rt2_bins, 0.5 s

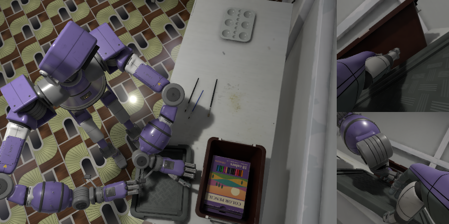R 505 -53 40, 20 62 -76, 43 64 63, 37, tips 12 17 125, 21 69 126, 4 70 125, -12 71 122. L 598 140 -3, 35 31 -88, -64 -61 -47, 0, tips 64 -95 80, 23 -80 105, 5 -83 112, -13 -78 105. Camera 834 21 1265, -38 17 -91, 60 79 -10

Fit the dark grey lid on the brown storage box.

0 128 128 136 128 128 128 201 130 133 126 128 128 128 128 128 128 128 128 128 127 127 136 128 128 128 255 128 128 128 128 128 128 128 128 128 128 128 128
